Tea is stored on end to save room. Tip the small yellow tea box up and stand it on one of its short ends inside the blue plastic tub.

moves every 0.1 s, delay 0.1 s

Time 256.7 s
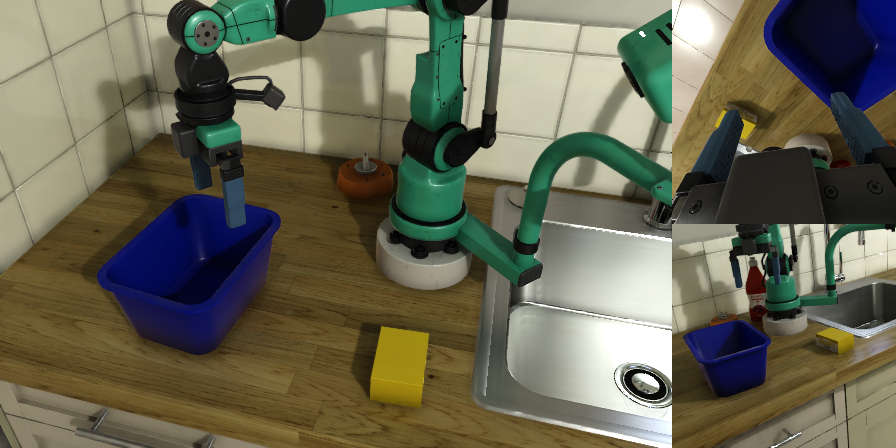C535 R461589388500600500447500585076

hold
R505504497501497499500
R513510493504493497500
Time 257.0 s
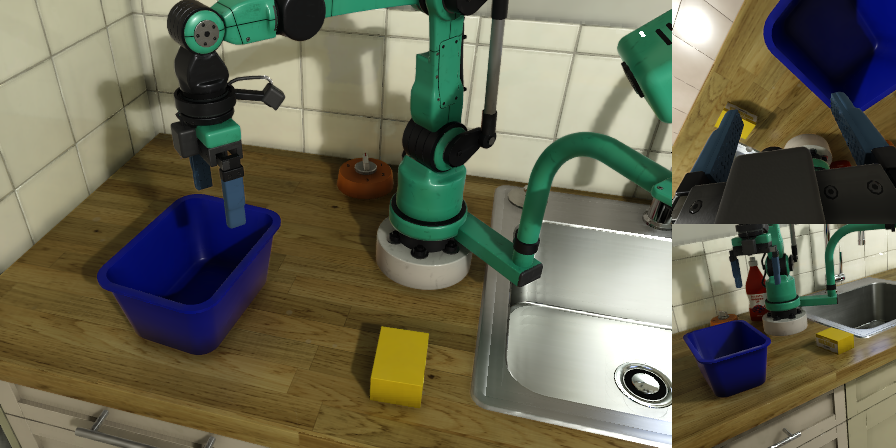C535 R462590388501600501445500584076

R521516490506489496500
R528522487507486495500
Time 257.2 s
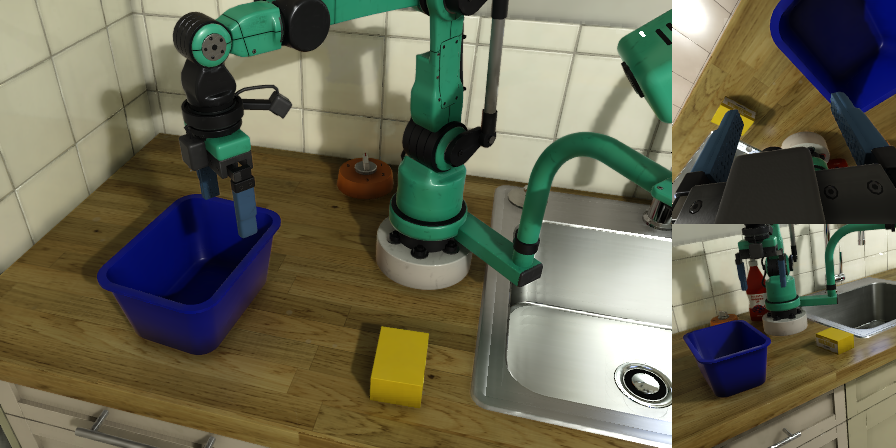C535 R468595385504600507437497577076

R533526485507484494500
R536529483508483494500
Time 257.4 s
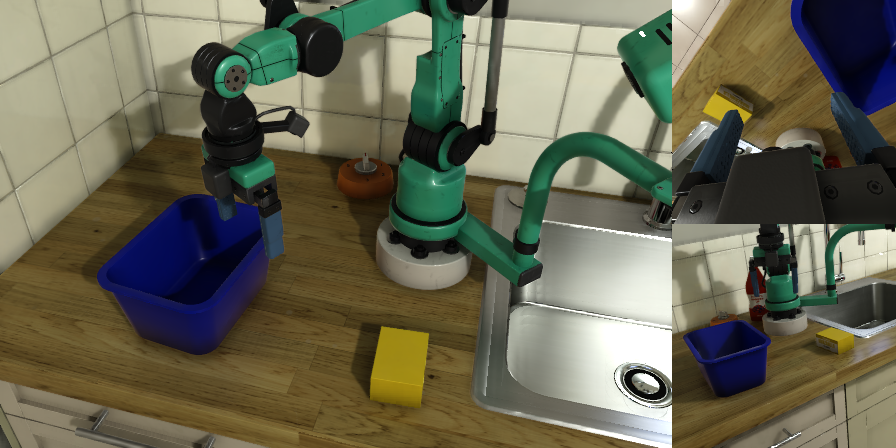C535 R476601381507599513427496569076

R538530483508484494500
R539532484508484494500
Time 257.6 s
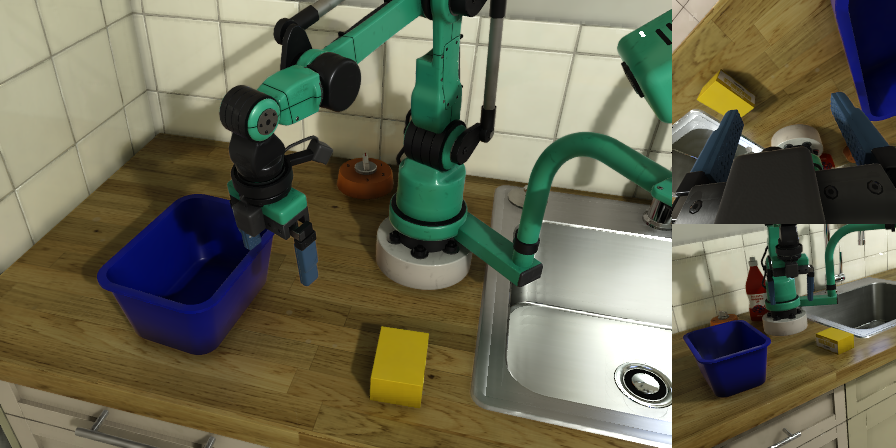C535 R482606378509598519421496561076

R539533485507483494500
R540534486507483494500
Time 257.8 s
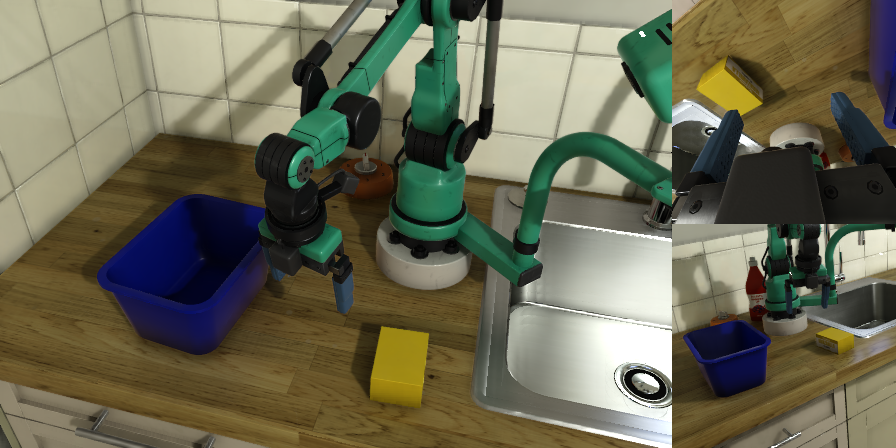C535 R491613375510596525414496550076

R539533488507483495500
R536530490506484495500
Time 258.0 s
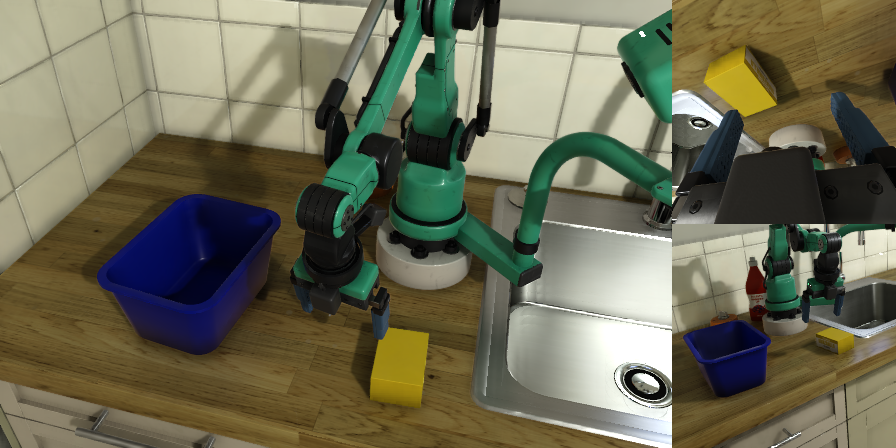C535 R499621372510594532408497538076

R531526491506486495500
R526522493505488496500
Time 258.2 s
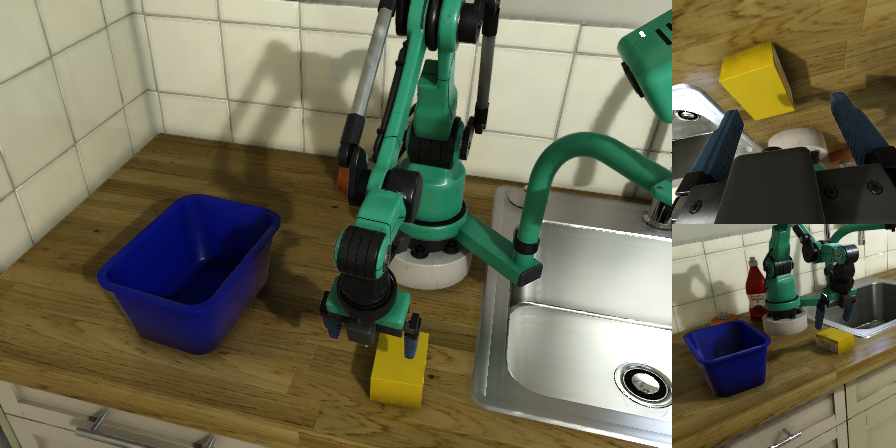C535 R508628370509592539403499526076

R517515496503492498500
R507507498
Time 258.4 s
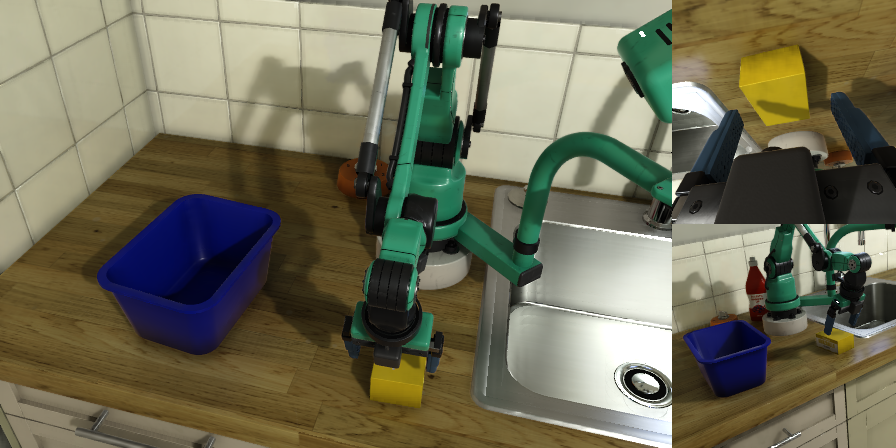C535 R510630369509591540402500521076

hold
hold
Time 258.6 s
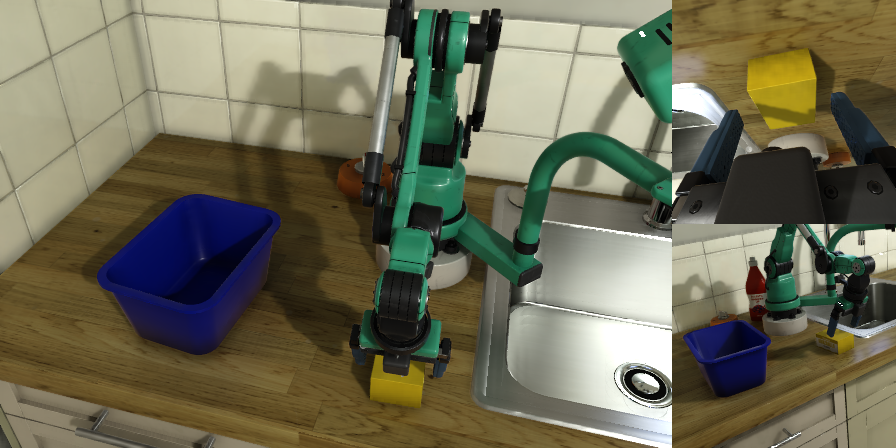C535 R511631369508591541402500521076

R500501500
R500509502
R500519504
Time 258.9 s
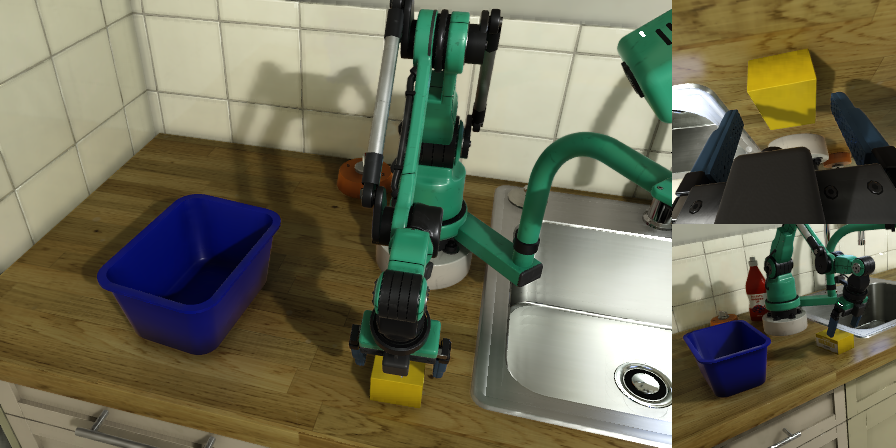C535 R511632369509591540402500521076

R500523505
R500522504500500500487
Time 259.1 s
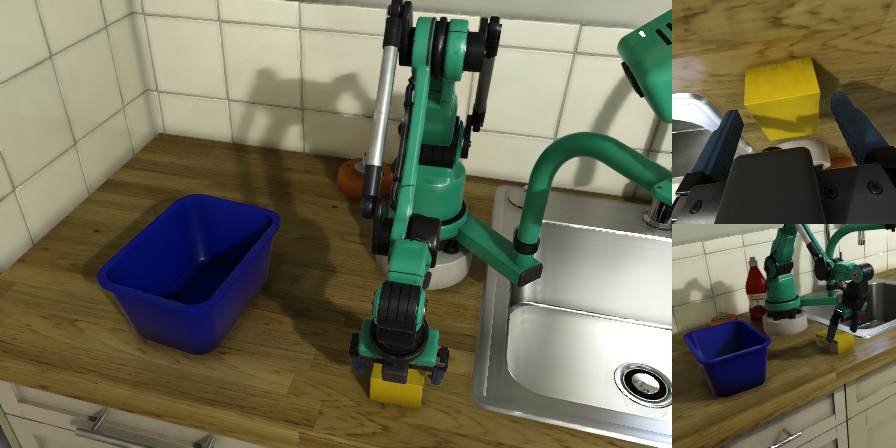C535 R511639370509591540402500521076

R501517503
R501510502
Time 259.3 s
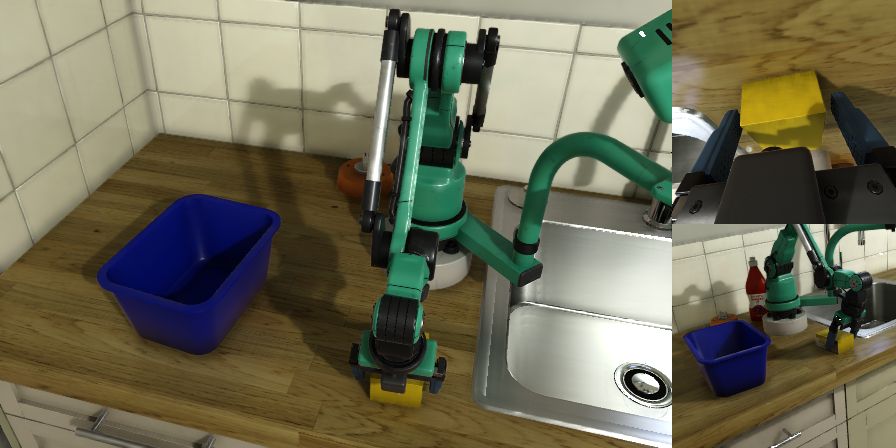C535 R511642371509591541402500521063

R500504501
hold
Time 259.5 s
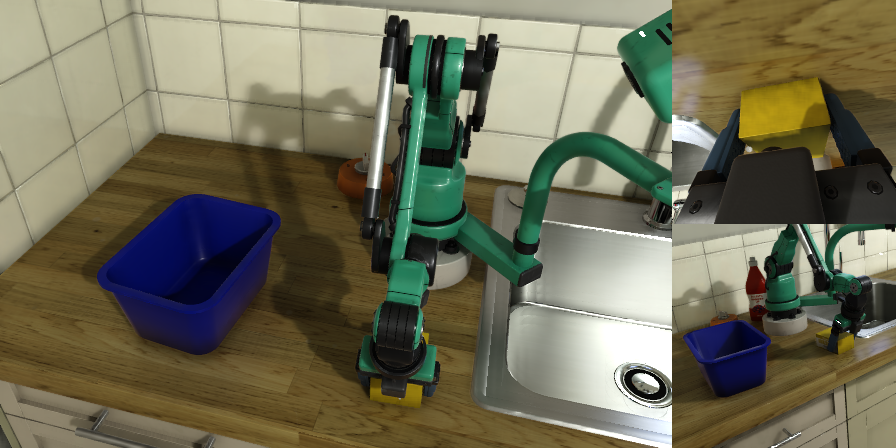C535 R511642371509591541402500521063

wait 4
R500500500500500500497
hold
hold
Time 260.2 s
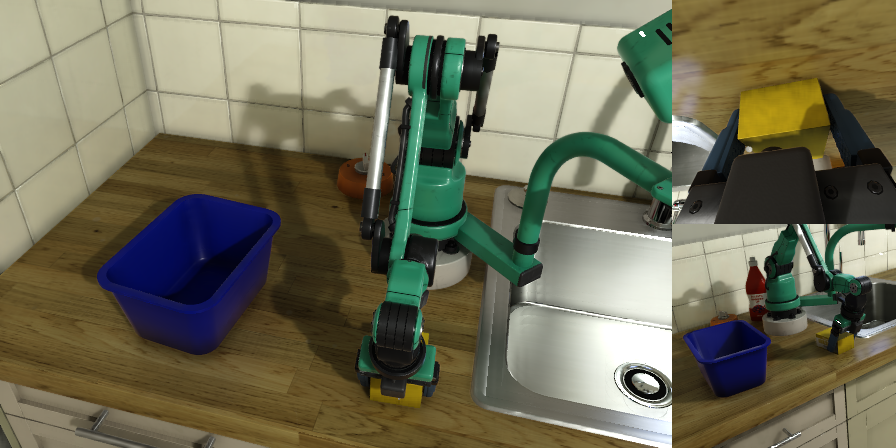C535 R511642371509591540402500521063

R500500500500500500496
hold
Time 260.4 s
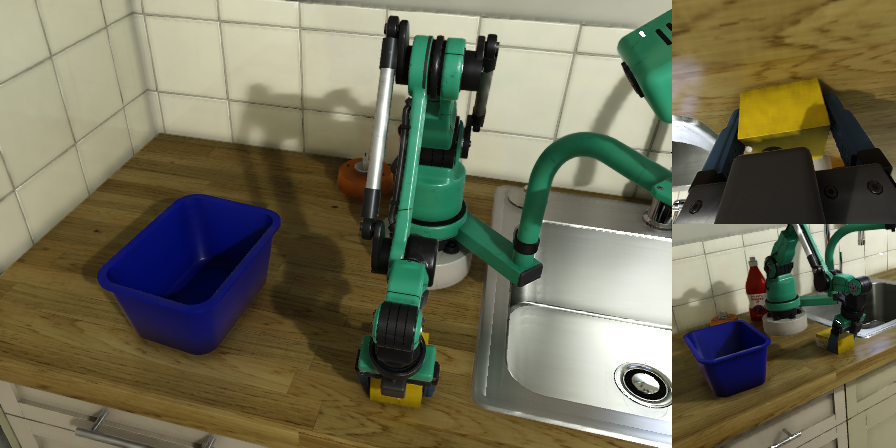C535 R511642371509591540402500521060

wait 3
R500494500
R499486499499500499500
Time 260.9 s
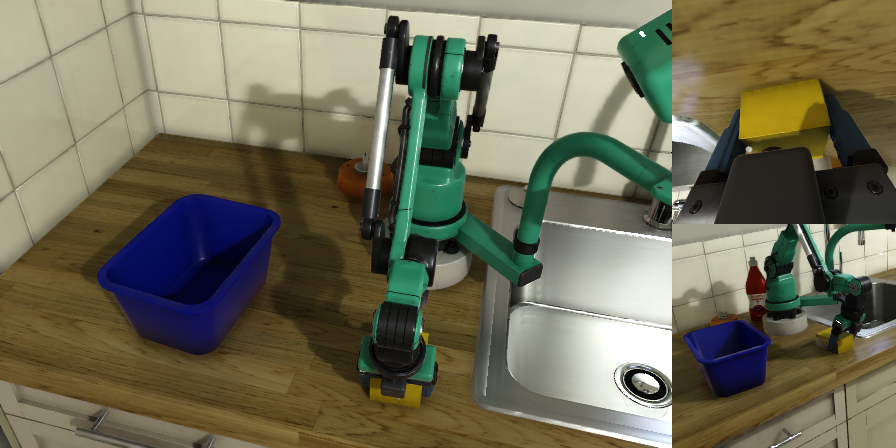C535 R511642371509591540402500521060

R494478498494500497500
R487472497489500496500
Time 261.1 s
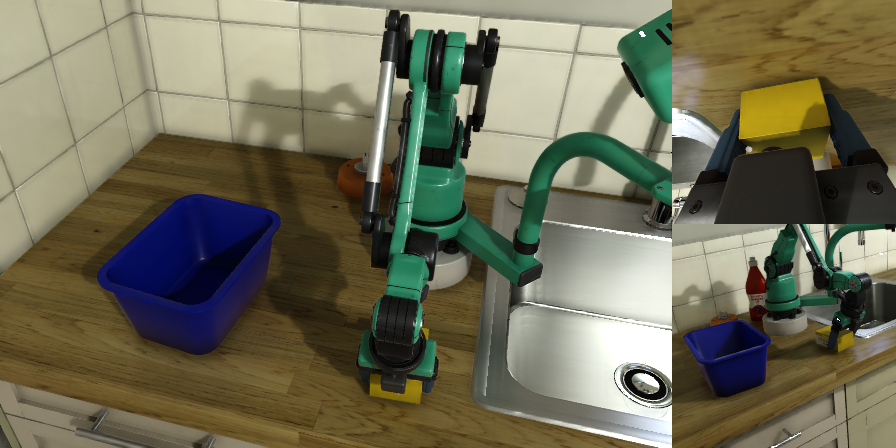C535 R510637371510592537402502521060

R481466496485501494500
R477465496483501494500
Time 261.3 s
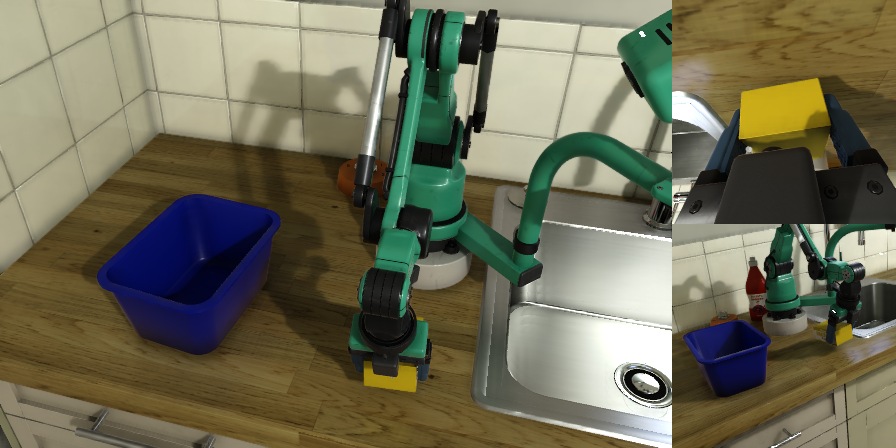C535 R507632370513595530402507521060

R473463497482501494500
R471464498482502495500
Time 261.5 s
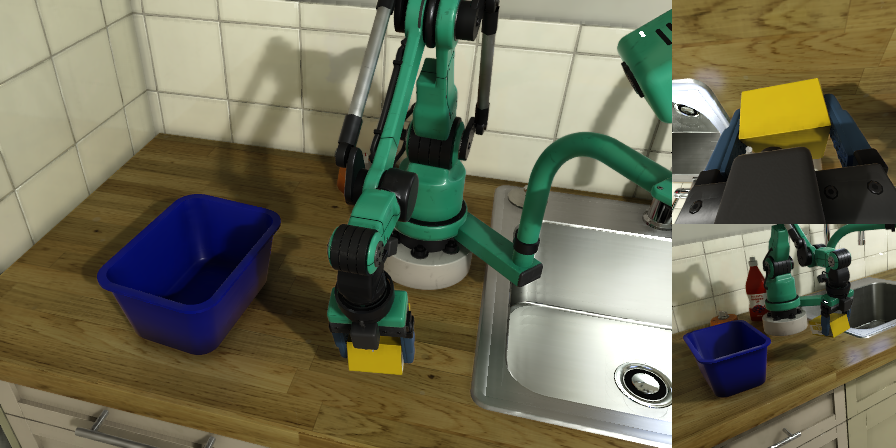C535 R502624369518597517403514520060

R469465499481502496500
R469468500481502497500
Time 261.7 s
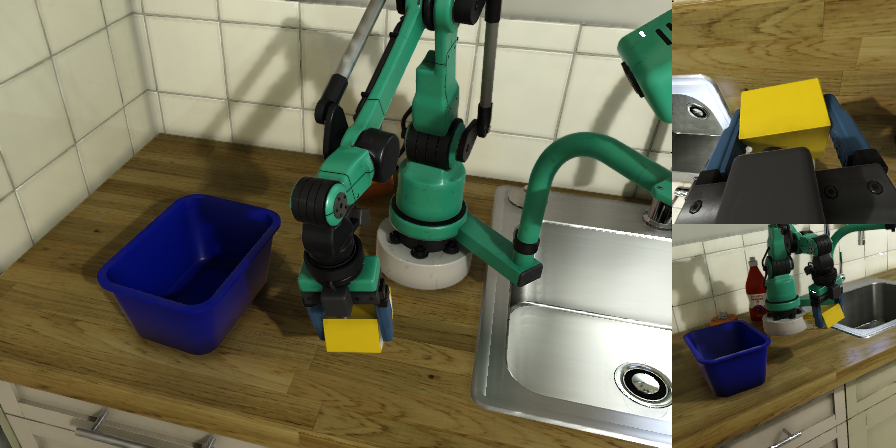C535 R495616369521598503404521520060

R469472501481503499500
R468475503481504500500
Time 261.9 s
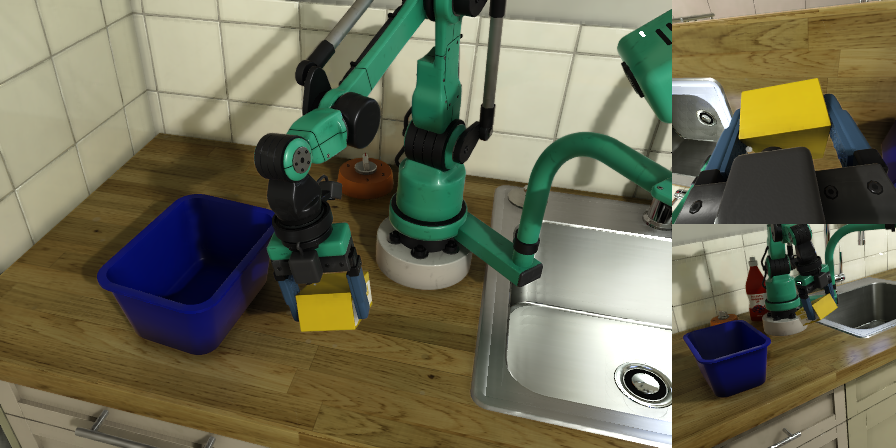C535 R486607369523596484405526518060

R469479505482503501500
R469481507482503502500
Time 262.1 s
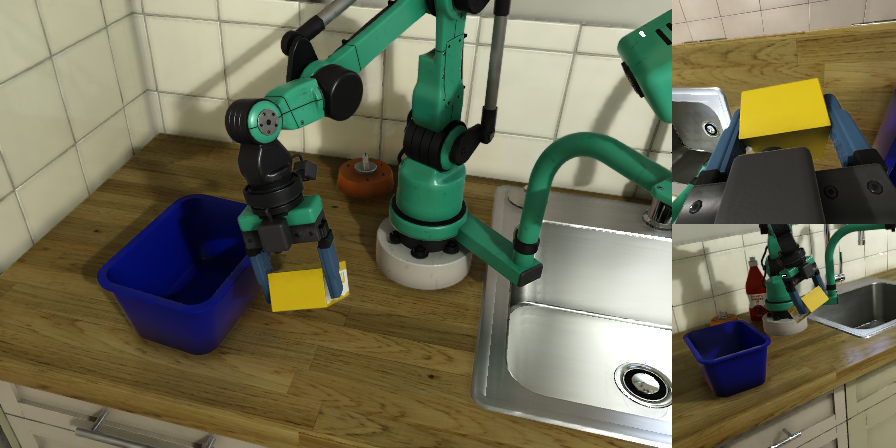C535 R481603370522594474405527517060

R468484510481504503500
R468487512481505504500
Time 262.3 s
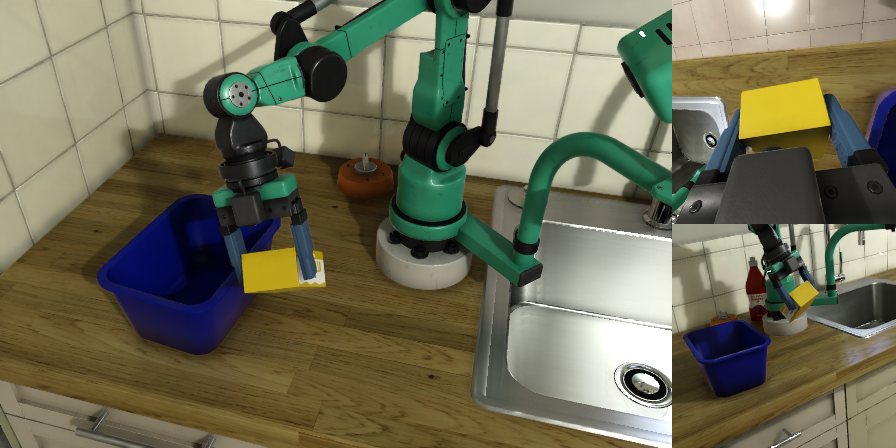C535 R474599372520590460405528515060

R470490514483505506500
R469492516483505507500
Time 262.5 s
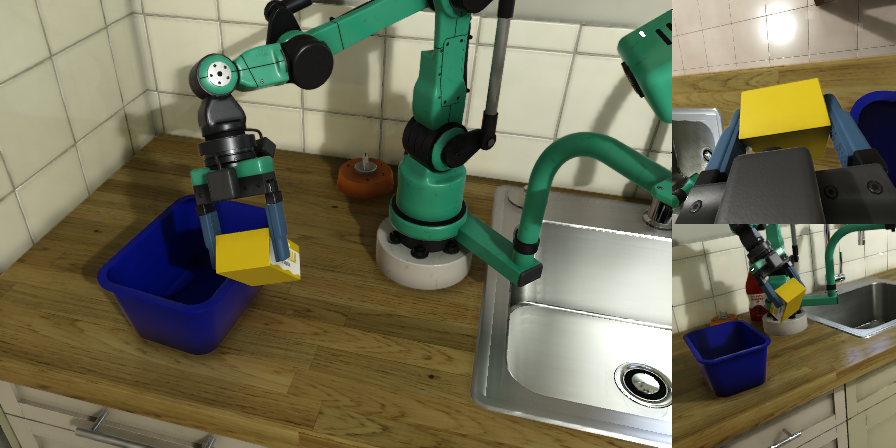C535 R467597375515584447405526515060

R470496517483504508500
R471499518484505509500
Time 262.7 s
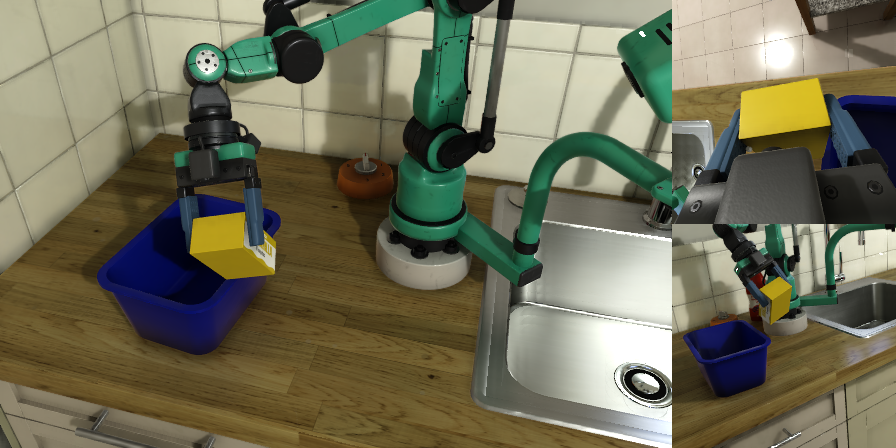C535 R459595380507575434404522515060

R472502519485505510500
R474504520485505511500
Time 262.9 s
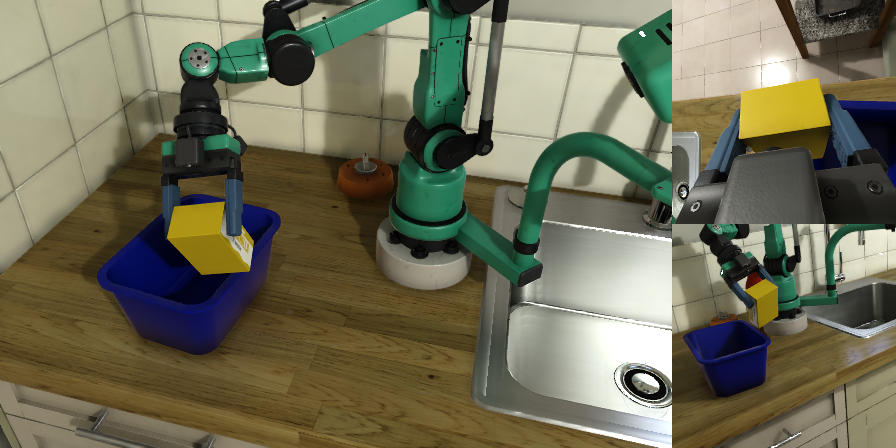C535 R455595383500569428403518516060

R476505519485506511500
R480504517486506511500
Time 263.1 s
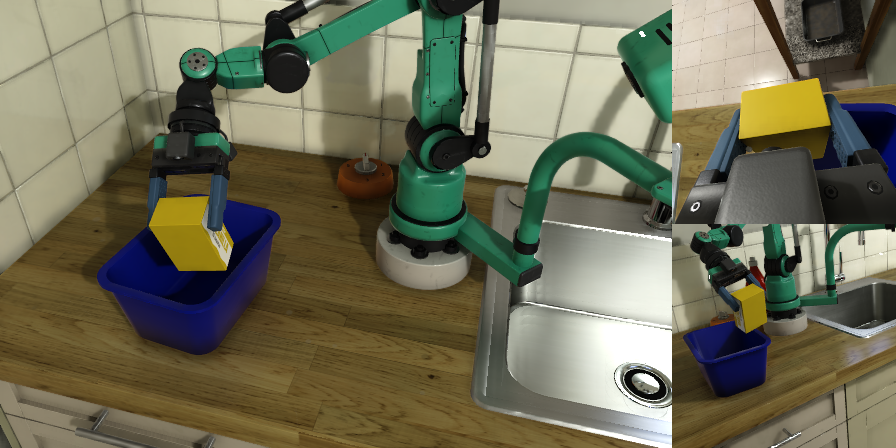C535 R449596387492560420402511518060

R484504515488505511500
R488504512491504509500
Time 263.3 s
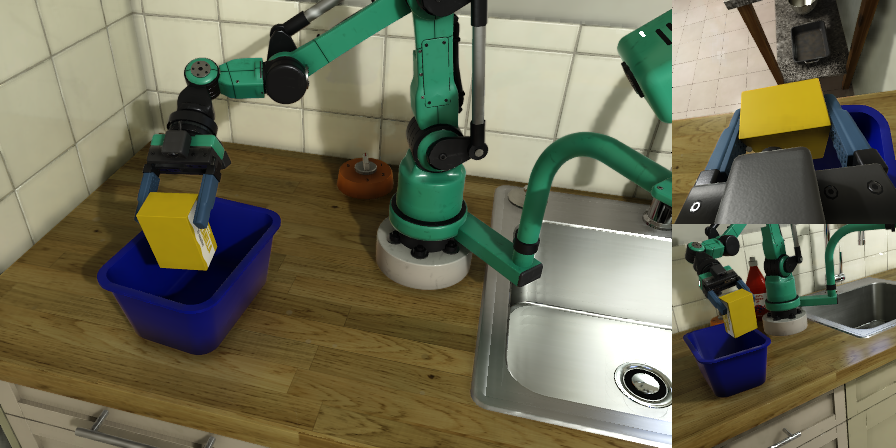C535 R445597391484550415403505522060

R494502506495503505500
R498500501499501502500
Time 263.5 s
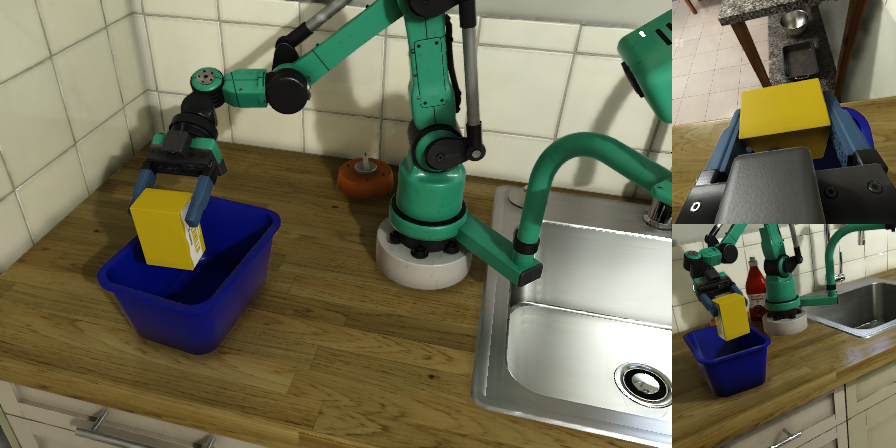C535 R443598393478544413403501524060

R500500500
hold
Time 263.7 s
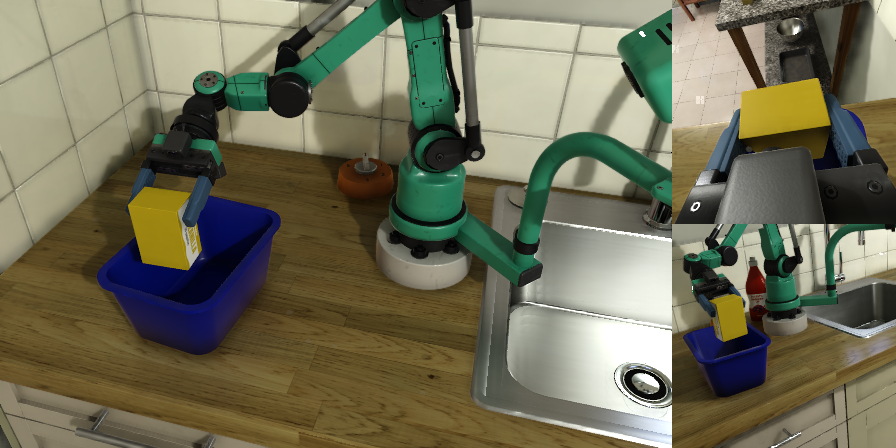C535 R443598393478544413403500525060

R500502500
R500513500
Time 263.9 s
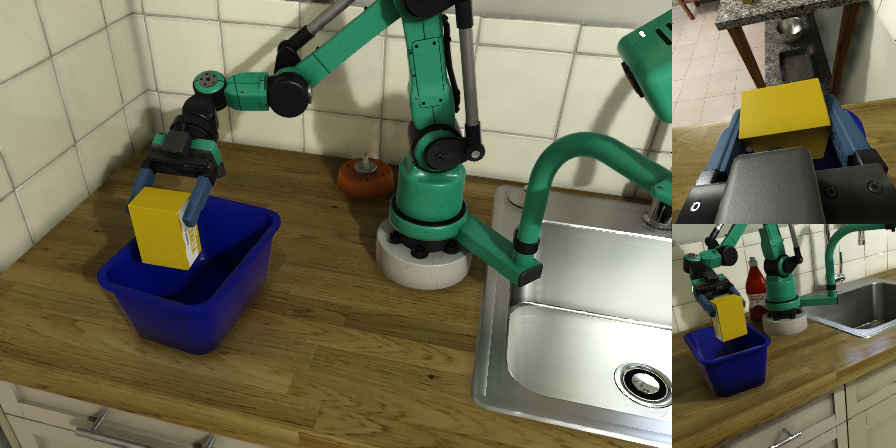C535 R443598393478544413403500525060

R499526500
R499537500
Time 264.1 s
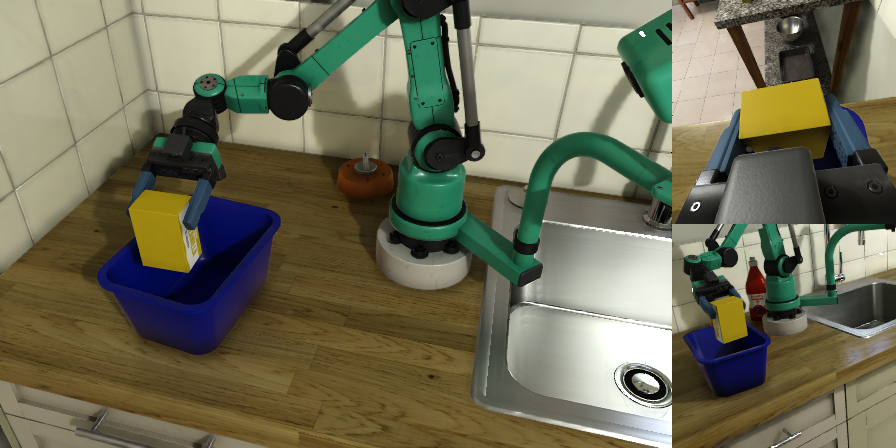C535 R443602393478544413403500525060

R500544500
R500543500
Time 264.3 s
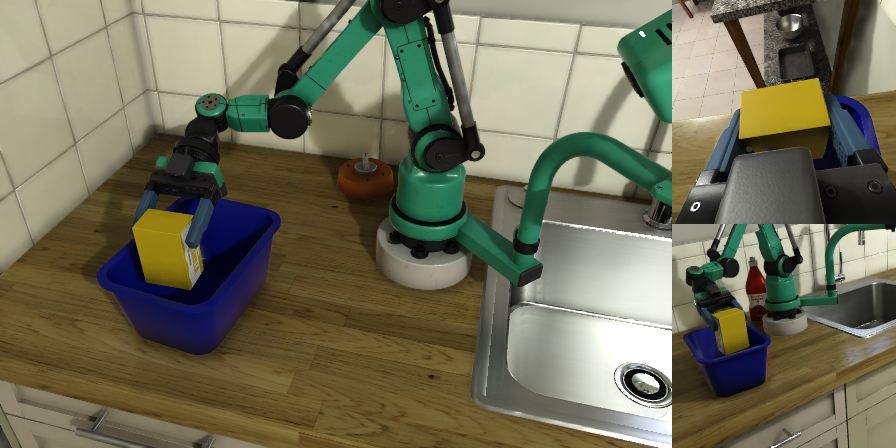C535 R442613393478544413403500525060

R500537500
R500529500
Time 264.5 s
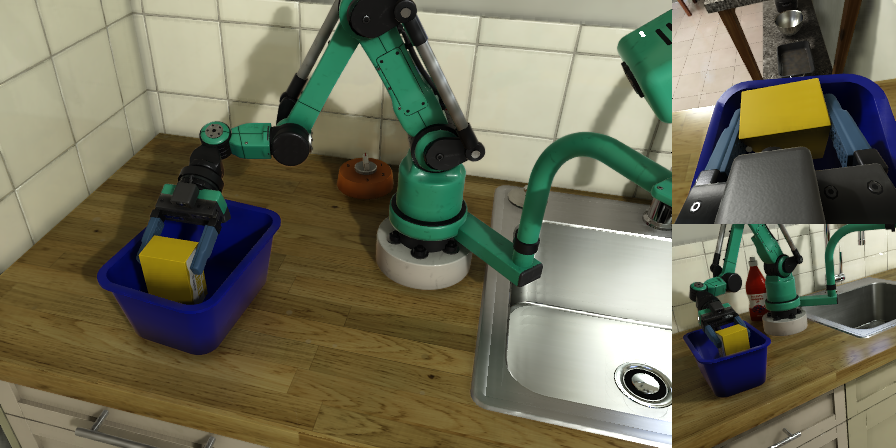C535 R442620393478544413403500525060

R500520500
R500513500
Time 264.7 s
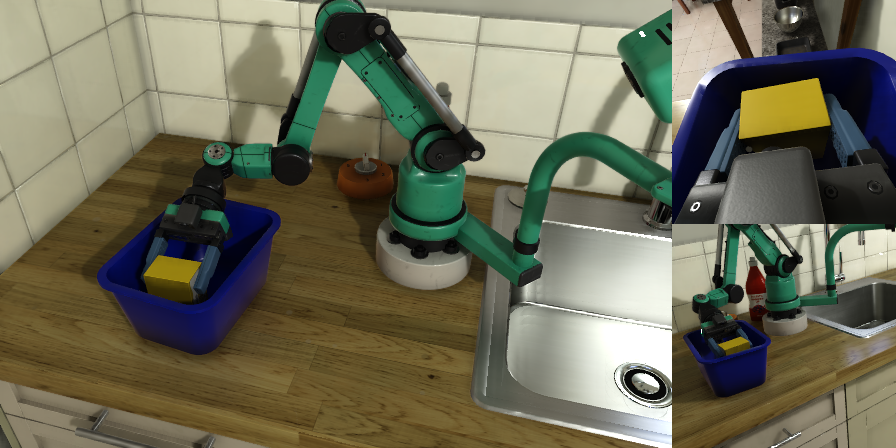C535 R442625393478544413403500525060

R500507500
R500503500
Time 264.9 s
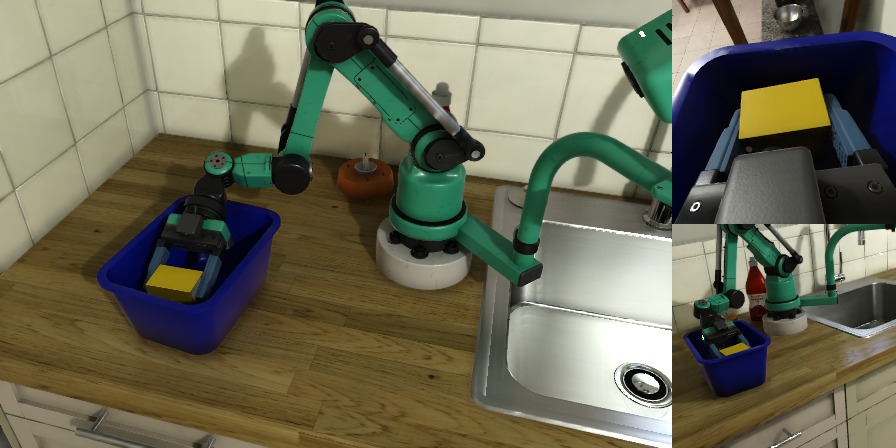C535 R442628393478544413403500525060

hold
hold
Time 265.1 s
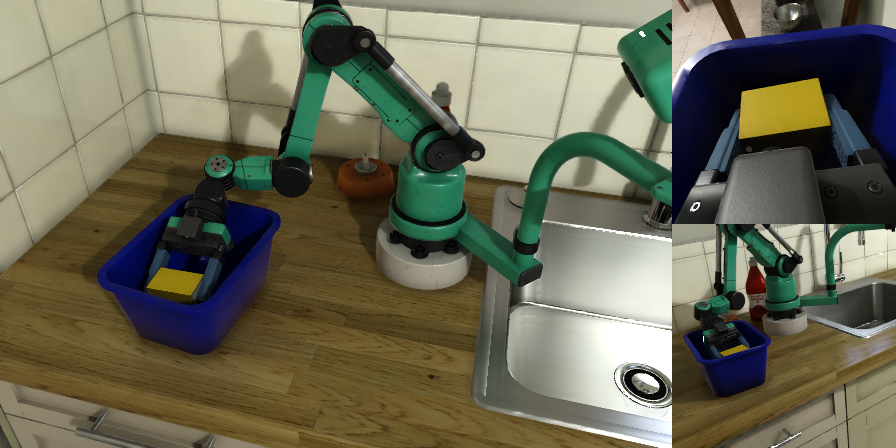C535 R442628393478544413403500525060

R500500500500500499511
hold
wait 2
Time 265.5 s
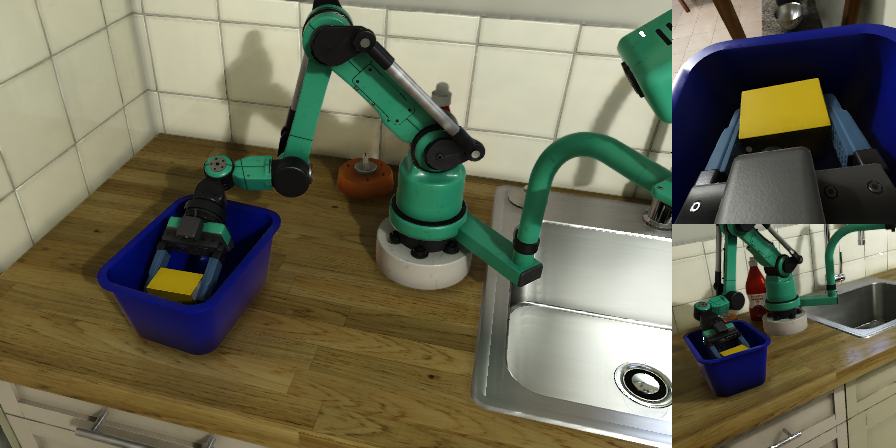C535 R442628393478544413403501525066

hold
hold
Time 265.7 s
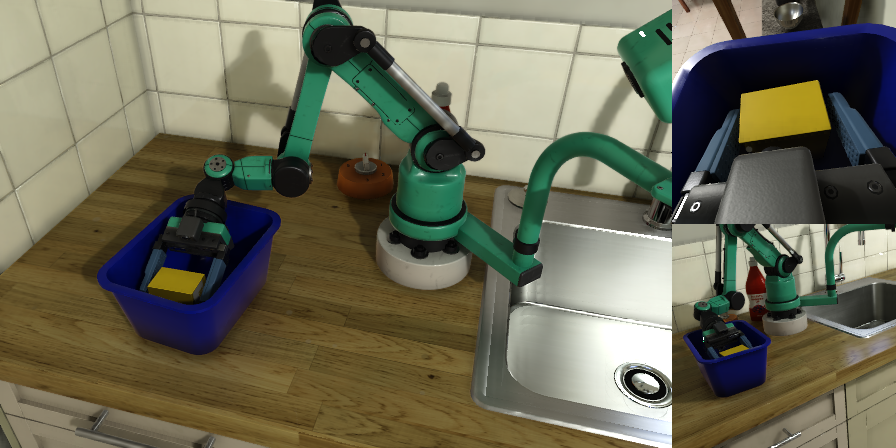C535 R442628393478544413403501525071

R500495500
R500487500
R500476500
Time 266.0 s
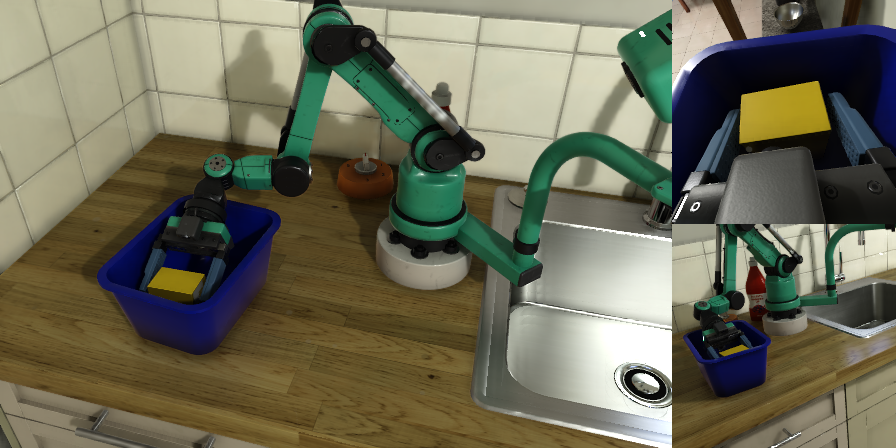C535 R442626393478544413403501525071

R500464500
R501456502
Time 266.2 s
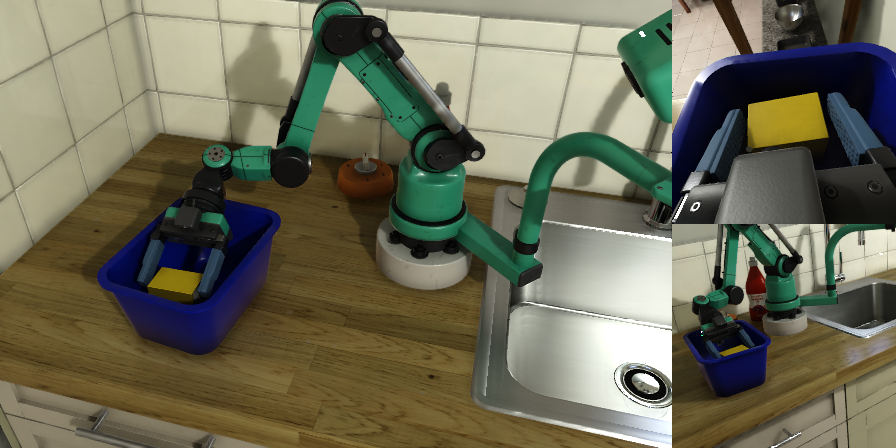C535 R442620393478544413403501525071

R502454505
R502460507500500501505
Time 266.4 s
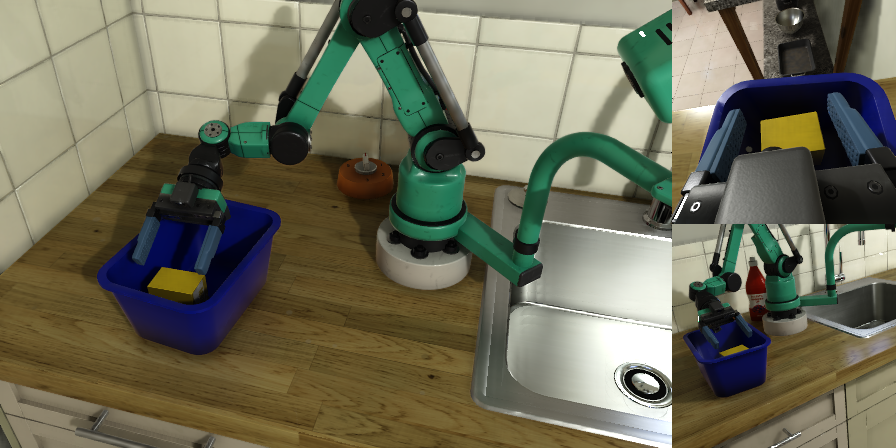C535 R443611394478544413403501525071

R502470508
R501483506
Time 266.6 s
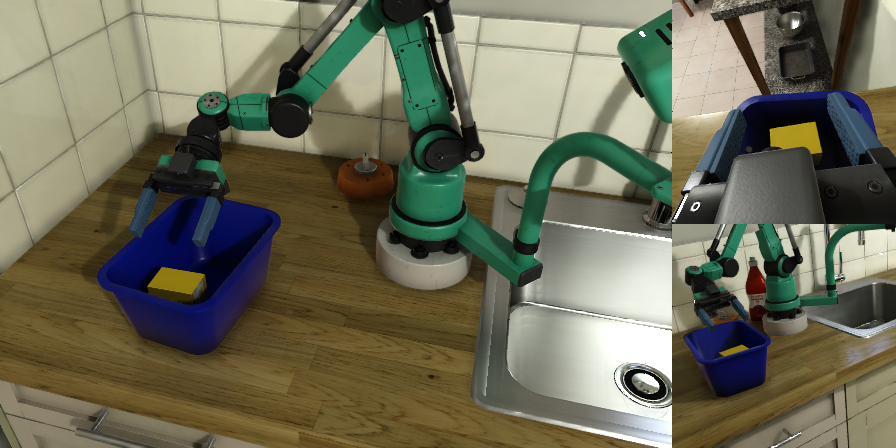C535 R443602395478545413403500525071

R500492503
hold
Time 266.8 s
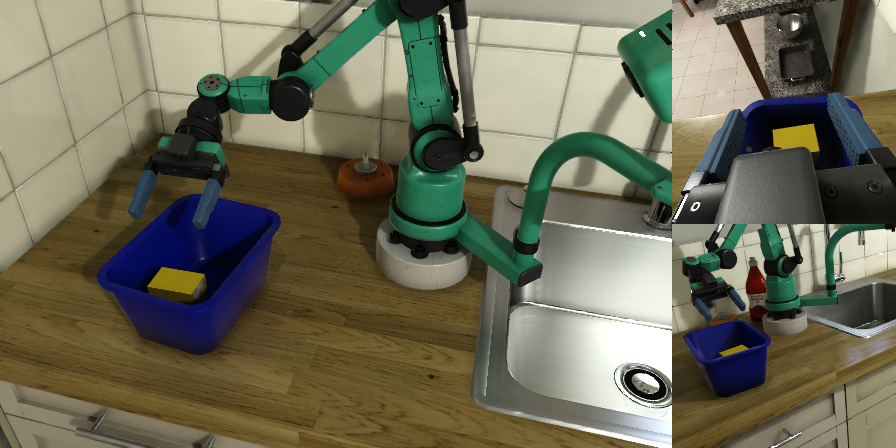C535 R443599397478544413403500525076

hold
hold
